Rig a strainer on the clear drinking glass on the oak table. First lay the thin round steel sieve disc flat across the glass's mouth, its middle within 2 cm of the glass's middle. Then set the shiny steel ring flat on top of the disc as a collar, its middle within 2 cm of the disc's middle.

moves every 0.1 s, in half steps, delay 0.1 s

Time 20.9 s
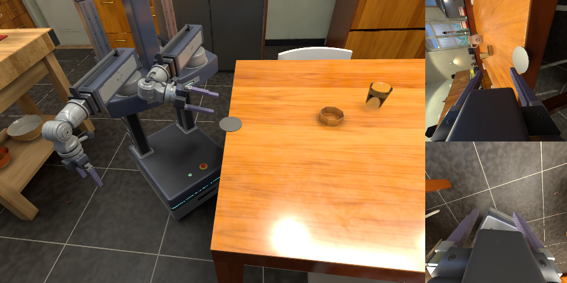C545 R373683388500600500415500552080e378620412 L491639434595530494470595501063e440620461

R500560500e500548500 L503554501e500548500
R502558499e502548499 L502552499e500548500
R502560499e502548499 L502552499e500548500
R501560502e502548499 L500552500e500548500
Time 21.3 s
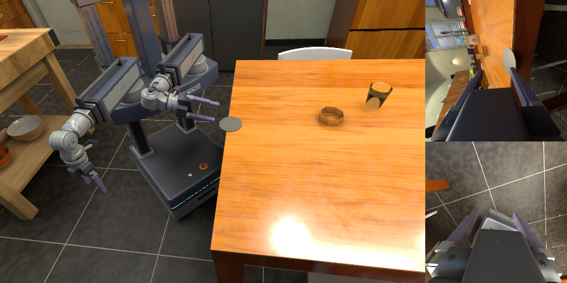C545 R372691387500600500415500552080e378627412 L491648434595530494470595501063e440627461

R501554502e501548502 L501548502e500548500
R501542502e500544500 L501536502e498544501
R502524499e502526499 Le498526501
L502504499
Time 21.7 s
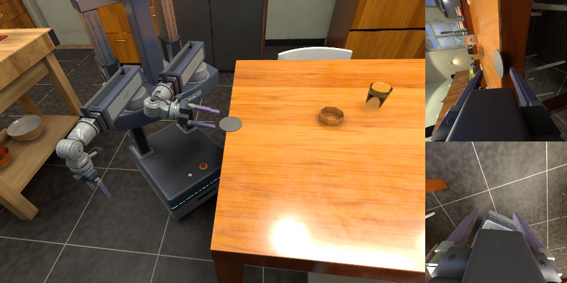C545 R373701388500600500415500552080e378637412 L491656434596529494471596501063e439637461

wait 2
L501500502
hold
L503500501
L509498499
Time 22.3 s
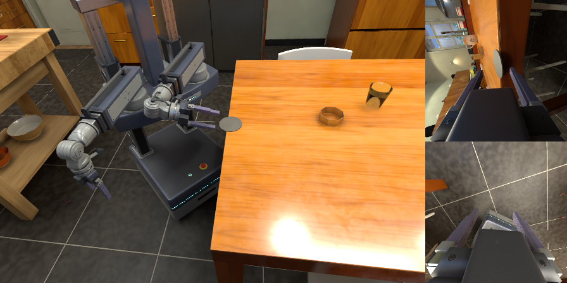C545 R373701387500600500415500552080e378638412 L491656434596528494472596501063e439638461

L518498499
L528498500
L532498499
L528498500
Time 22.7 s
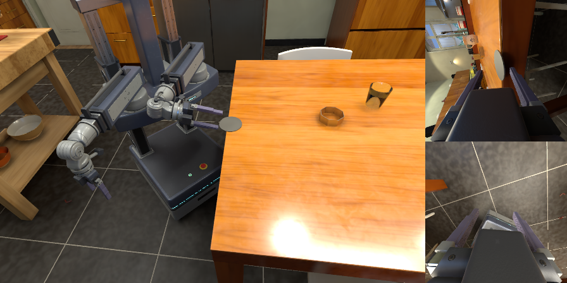C545 R373701387500600500415500552080e378638412 L496656433596528494472596501063e443638461

L521498499
L510500501
hold
hold
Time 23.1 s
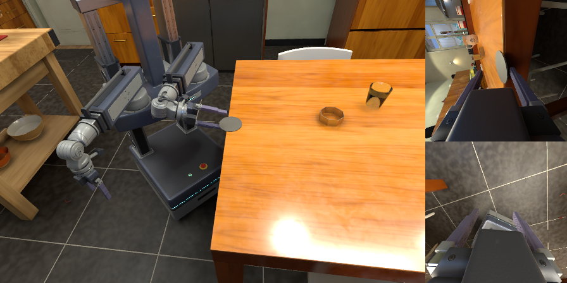C545 R373701387500600500415500552080e378638412 L498656433596528494472596501063e445638461

L502498499500500500460
L502498499500500500460
L503498501500500500460
L501500502500500500460
L501500502500500500460
